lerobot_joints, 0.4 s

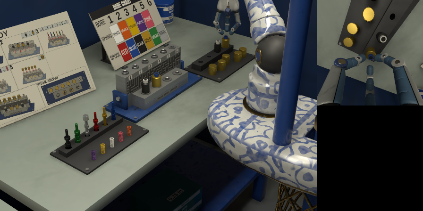R joints 39 54 -12 61 11 67 -51, 480 -428 105, -1 0 -100, 100 0 -1, 25, tips 0 -21 147, 18 10 147, -18 10 147. Torso joints 541. Base. Camera -531 1280 938, 54 -67 -52, -78 -62 -1
{"j1.pos": 39.4, "j2.pos": 53.6, "j3.pos": -12.3, "j4.pos": 60.9, "j5.pos": 10.7, "j6.pos": 66.8, "j7.pos": -51.1, "grip.pos": 18, "thumb_x.pos": 0.0, "thumb_y.pos": -20.6, "thumb_z.pos": 146.8, "index_x.pos": 18.1, "index_y.pos": 10.3, "index_z.pos": 146.5, "middle_x.pos": -18.2, "middle_y.pos": 10.2, "middle_z.pos": 146.9, "t1.pos": 541.0, "forward.pos": 0.0, "left.pos": 0.0, "turn_left.pos": 0.0}

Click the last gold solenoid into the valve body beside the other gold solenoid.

{"j1.pos": 39.4, "j2.pos": 54.9, "j3.pos": -12.0, "j4.pos": 61.8, "j5.pos": 10.8, "j6.pos": 64.3, "j7.pos": -51.4, "grip.pos": 17, "thumb_x.pos": 0.0, "thumb_y.pos": -19.1, "thumb_z.pos": 146.8, "index_x.pos": 18.0, "index_y.pos": 10.3, "index_z.pos": 146.5, "middle_x.pos": -16.8, "middle_y.pos": 9.2, "middle_z.pos": 147.0, "t1.pos": 541.1, "forward.pos": 0.0, "left.pos": -0.2, "turn_left.pos": 0.0}
